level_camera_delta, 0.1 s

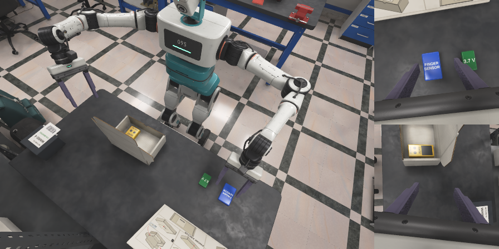R -416 640 505, 20 90 -39, -67 -17 -72, 86. L 220 772 162, -23 91 -35, -85 -1 53, 85. Base. Camera 847, 5 85 52, 100 -6 0

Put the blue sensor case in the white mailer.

R500500500 L510501492499500499500 B500500500
